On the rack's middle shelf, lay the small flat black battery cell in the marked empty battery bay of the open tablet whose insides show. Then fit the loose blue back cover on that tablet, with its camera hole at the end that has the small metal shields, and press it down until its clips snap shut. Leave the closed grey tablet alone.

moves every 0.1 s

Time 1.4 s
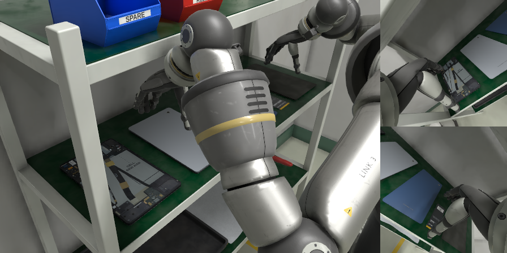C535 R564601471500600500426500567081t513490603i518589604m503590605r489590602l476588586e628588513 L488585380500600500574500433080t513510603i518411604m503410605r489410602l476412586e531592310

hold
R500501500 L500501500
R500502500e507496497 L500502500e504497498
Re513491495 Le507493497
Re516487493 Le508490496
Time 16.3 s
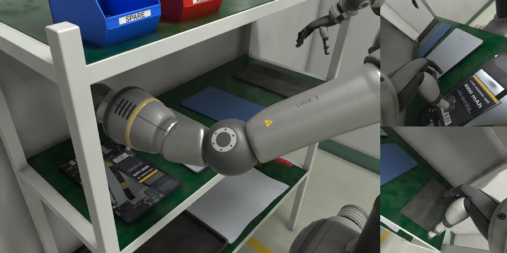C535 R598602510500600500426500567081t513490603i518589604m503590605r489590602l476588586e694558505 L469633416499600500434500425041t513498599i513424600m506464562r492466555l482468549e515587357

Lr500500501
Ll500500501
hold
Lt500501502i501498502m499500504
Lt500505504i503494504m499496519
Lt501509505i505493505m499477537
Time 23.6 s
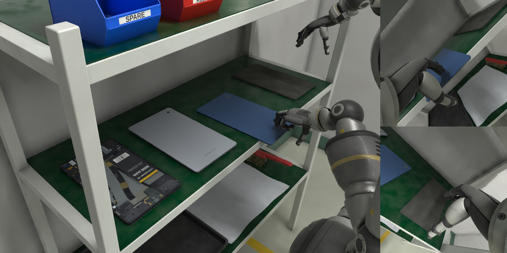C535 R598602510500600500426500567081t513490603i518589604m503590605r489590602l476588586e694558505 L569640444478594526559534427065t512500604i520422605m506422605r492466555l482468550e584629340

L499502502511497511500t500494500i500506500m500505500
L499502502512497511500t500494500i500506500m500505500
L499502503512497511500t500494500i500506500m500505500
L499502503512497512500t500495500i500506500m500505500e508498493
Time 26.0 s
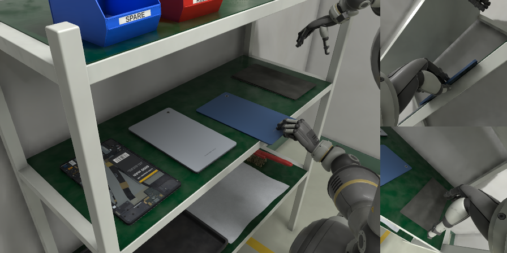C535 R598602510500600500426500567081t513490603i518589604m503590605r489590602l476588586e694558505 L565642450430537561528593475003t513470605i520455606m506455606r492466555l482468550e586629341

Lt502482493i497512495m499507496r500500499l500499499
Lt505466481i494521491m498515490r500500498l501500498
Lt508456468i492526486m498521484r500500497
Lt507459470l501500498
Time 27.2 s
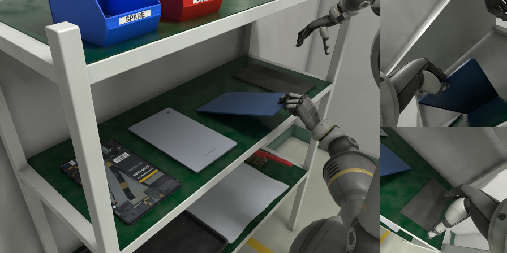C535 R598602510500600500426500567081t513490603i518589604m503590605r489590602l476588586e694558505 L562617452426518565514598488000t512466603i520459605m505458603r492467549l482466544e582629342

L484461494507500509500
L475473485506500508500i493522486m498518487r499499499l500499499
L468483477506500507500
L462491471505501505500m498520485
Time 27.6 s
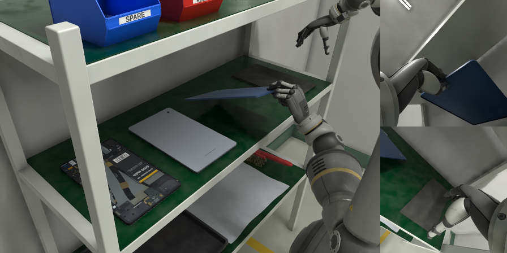C535 R598602510500600500426500567081t513490603i518589604m503590605r489590602l476588586e694558505 L550606444425504566503600497000t511465602i519460605m505457604r491466548l482465543e572627338

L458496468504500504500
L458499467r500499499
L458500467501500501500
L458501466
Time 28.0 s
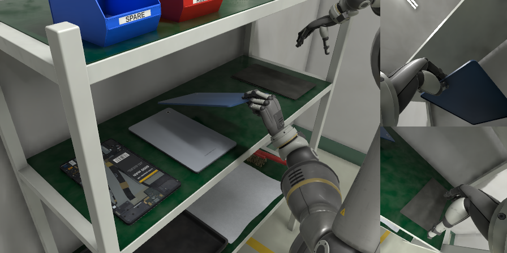C535 R598602510500600500426500567081t513490603i518589604m503590605r489590602l476588586e694558505 L531606430425500566500600500000t511465602i519460605m505457604r492465547l482465543e558617324

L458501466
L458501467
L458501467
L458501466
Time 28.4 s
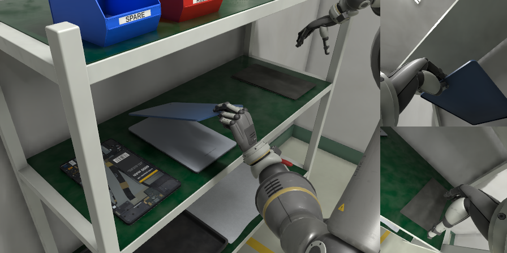C535 R598602510500600500426500567081t513490603i518589604m503590605r489590602l476588586e694558505 L513606415425500566500600500000t511465602i519460605m505457604r492465547l482465543e548604313

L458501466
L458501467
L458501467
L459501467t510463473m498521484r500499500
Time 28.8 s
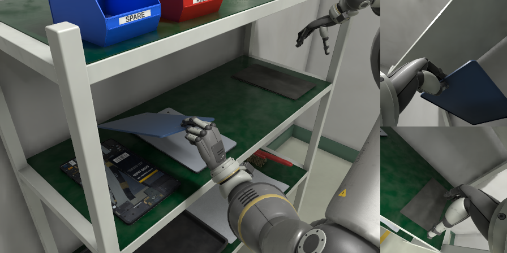C535 R598602510500600500426500567081t513490603i518589604m503590605r489590602l476588586e694558505 L494607400425500566500600500000t511465602i519460605m505457604r492465547l482465543e541591306

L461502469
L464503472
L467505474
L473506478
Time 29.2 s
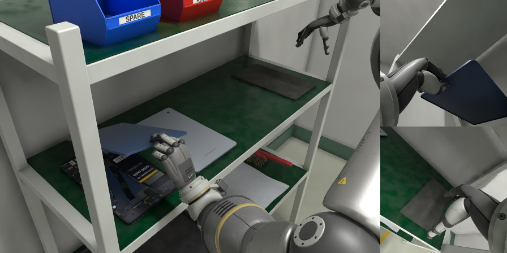C535 R598602510500600500426500567081t513490603i518589604m503590605r489590602l476588586e694558505 L478608388425500566500600500000t511465603i519460605m505457604r492464547l482465543e538584304

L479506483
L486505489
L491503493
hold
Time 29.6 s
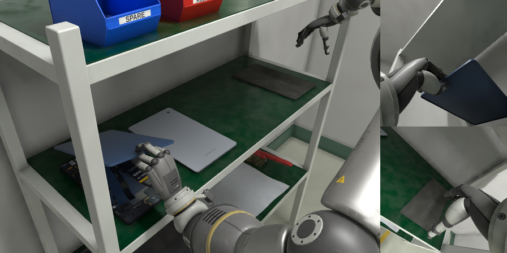C535 R598602510500600500426500567081t513490603i518589604m503590605r489590602l476588586e694558505 L473610383425500566500600500000t511465603i519460605m505457604r492464547l482465543e537583305

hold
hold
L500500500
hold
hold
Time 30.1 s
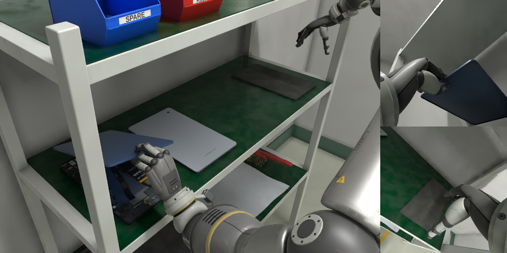C535 R598602510500600500426500567081t513490603i518589604m503590605r489590602l476588586e694558505 L473610383425500566500600500000t511465603i519460605m505457604r492464547l482465543e537583305

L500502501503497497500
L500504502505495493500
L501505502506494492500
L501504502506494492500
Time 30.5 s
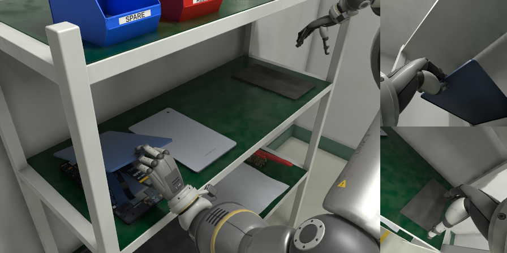C535 R598602510500600500426500567081t513490603i518589604m503590605r489590602l476588586e694558505 L473612384421502561508599506000t511465603i519460605m505457604r492464547l482465543e539586305

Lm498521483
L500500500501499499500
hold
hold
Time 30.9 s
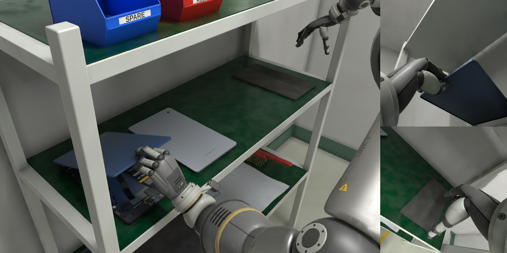C535 R598602510500600500426500567081t513490603i518589604m503590605r489590602l476588586e694558505 L473612384419504559512599509000t511465603i519460605m505457604r492464547l482465543e539587305

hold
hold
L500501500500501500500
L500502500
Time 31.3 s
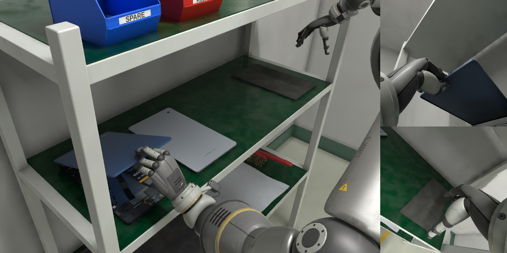C535 R598602510500600500426500567081t513490603i518589604m503590605r489590602l476588586e694558505 L473613384420504560512599509000t511465603i519460605m505457604r492464547l482465543e539587305

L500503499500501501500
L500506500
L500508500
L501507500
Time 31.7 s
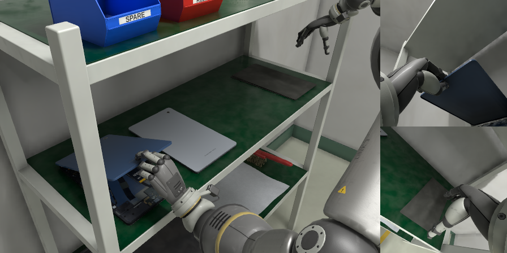C535 R598602510500600500426500567081t513490603i518589604m503590605r489590602l476588586e694558505 L473615384420504560511599509000t511465603i519460605m505457604r492464547l482465543e540589306

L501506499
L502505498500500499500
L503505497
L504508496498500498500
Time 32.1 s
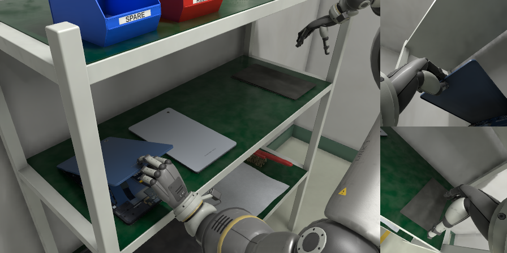C535 R598602510500600500426500567081t513490603i518589604m503590605r489590602l476588586e694558505 L474618383420505560513599509000t511465603i519459605m505457604r492464547l482465543e541590306

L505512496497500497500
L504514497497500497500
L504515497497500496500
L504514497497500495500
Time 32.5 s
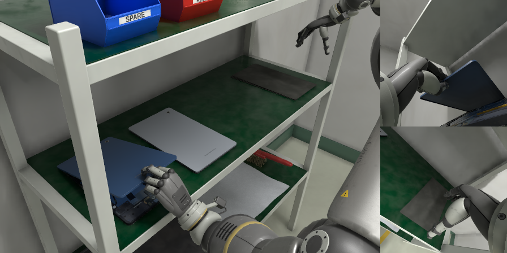C535 R598602510500600500426500567081t513490603i518589604m503590605r489590602l476588586e694558505 L476624381421513560518598504000t512465603i519460605m505457604r492464547l482465543e542590305

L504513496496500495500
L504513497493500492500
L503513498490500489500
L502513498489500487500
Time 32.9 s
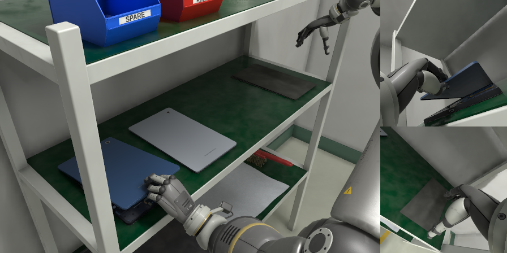C535 R598602510500600500426500567081t513490603i518589604m503590605r489590602l476588586e694558505 L477630380423529557531595493000t512466603i519459605m505457603r492464547l482465543e542587303

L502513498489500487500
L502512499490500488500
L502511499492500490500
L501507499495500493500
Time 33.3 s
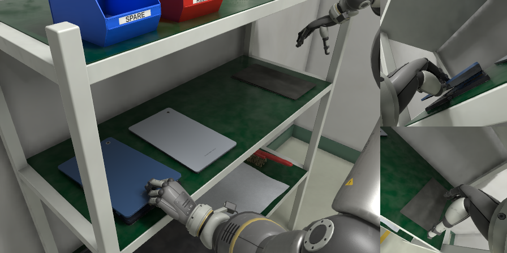C535 R598602510500600500426500567081t513490603i518589604m503590605r489590602l476588586e694558505 L478635379428545553543589482000t513468603i520458605m505455604r492464547l482465543e540581301

hold
Lt509459472m498523483
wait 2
L500500500500500499500
L499497501502500501500
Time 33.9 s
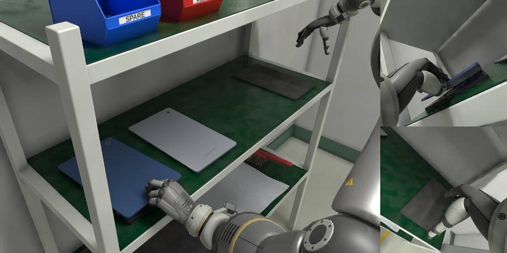C535 R598602510500600500426500567081t513490603i518589604m503590605r489590602l476588586e694558505 L478635380428544553541589483000t513468603i520458605m505455603r492464547l482465543e540581301

L498493501505500505500
L497489502508500508500
L496488503510500510500
L495486503511500511500t508462473
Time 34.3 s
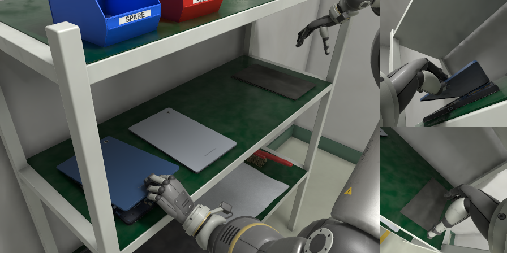C535 R598602510500600500426500567081t513490603i518589604m503590605r489590602l476588586e694558505 L476630381423525558527596495000t514466603i520459605m505458603r492464547l482465543e542587303

L495486503512500512500
L496485504511500512500m498519486
L497485504509500510500
L497485503507500507500
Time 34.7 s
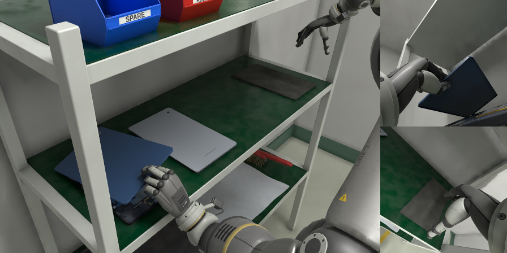C535 R598602510500600500426500567081t513490603i518589604m503590605r489590602l476588586e694558505 L475623382420503561512599510000t515466603i520458605m505459602r492464547l482465543e543594307

L497484502
L497484502500501499500
L497484502498501498500t505463473i492524485m498517487
L498485503497500498500
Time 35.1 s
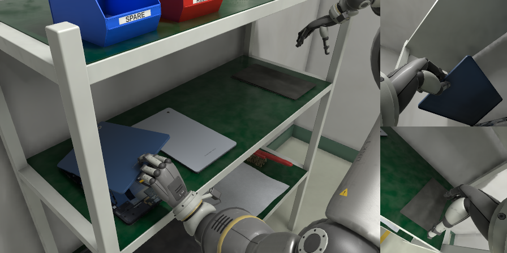C535 R598602510500600500426500567081t513490603i518589604m503590605r489590602l476588586e694558505 L473616383421504561512599509000t515465603i520458605m505459602r492464547l482465543e541590306

L498489502498500498500
L499493501499500499500
hold
L500499500
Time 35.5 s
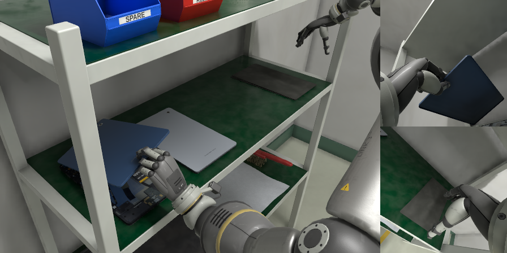C535 R598602510500600500426500567081t513490603i518589604m503590605r489590602l476588586e694558505 L473613384421506561514599508000t515465603i520458605m505459602r492464547l482465543e540586304

Lt504463474
hold
hold
L500500500496502502500
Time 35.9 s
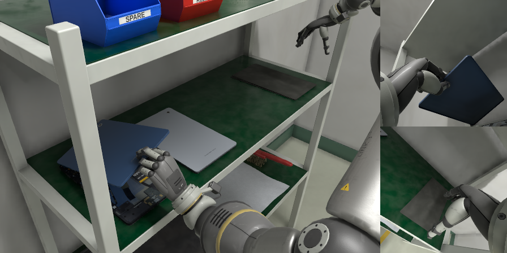C535 R598602510500600500426500567081t513490603i518589604m503590605r489590602l476588586e694558505 L473613384421507561514599507000t515465603i520458605m505459602r492464547l482465543e540586304

L499499500492504504500t504463474m498517488
L499499499489505506500
L499500499487505507500
L499499500487505506500
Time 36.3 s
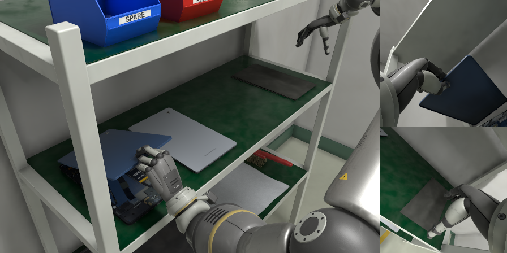C535 R598602510500600500426500567081t513490603i518589604m503590605r489590602l476588586e694558505 L473613384425511565504599488000t515465603i520458605m505458603r492464547l482465543e537581303

L499499500490505505500
L500500500495503503500
hold
Lt503464474
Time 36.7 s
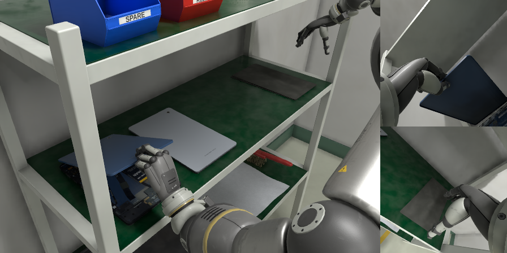C535 R598602510500600500426500567081t513490603i518589604m503590605r489590602l476588586e694558505 L473613384427513567501598481000t515465603i520458605m505458603r492464547l482465543e536577303

hold
hold
L500500501501499500500
L500501501501497499500
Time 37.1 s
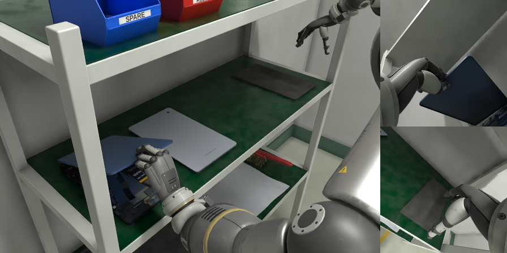C535 R598602510500600500426500567081t513490603i518589604m503590605r489590602l476588586e694558505 L473613384426513566501598482000t514465603i520458605m505458603r492464547l482465543e536578303

L500501501501497499500
L500502501502497499500
hold
hold
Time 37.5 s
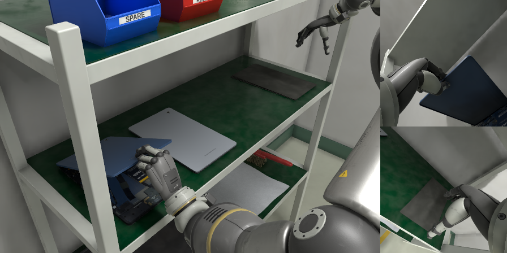C535 R598602510500600500426500567081t513490603i518589604m503590605r489590602l476588586e694558505 L473614384424513564503599484000t514465603i520458605m505458603r492464547l482465543e537579303

hold
Lt503464475
hold
hold
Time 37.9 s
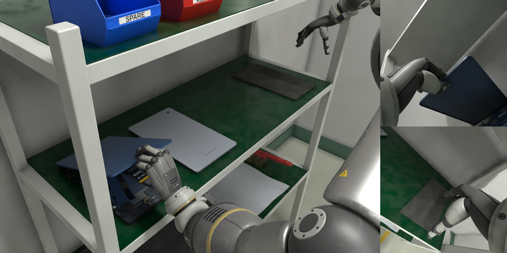C535 R598602510500600500426500567081t513490603i518589604m503590605r489590602l476588586e694558505 L473614384424513564503599484000t514465603i520458605m505458603r492464547l482465543e537579303

L500499501500500499500
L500500501501500499500
L500501501
L500502501501499499500
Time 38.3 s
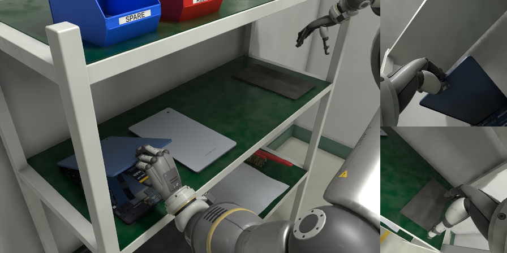C535 R598602510500600500426500567081t513490603i518589604m503590605r489590602l476588586e694558505 L472614385424513564504599485000t514465603i520458605m505458603r492464547l482465543e537580303

L500502500
L501503499
L502504498
L503505497
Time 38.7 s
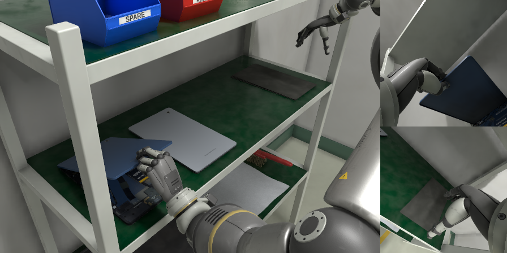C535 R598602510500600500426500567081t513490603i518589604m503590605r489590602l476588586e694558505 L473615384424514563505599485000t514465603i520458605m505458603r492464547l482465543e537581303

L504508497t502464475m498517488
L505512497
L504514497499500499500
L504514496
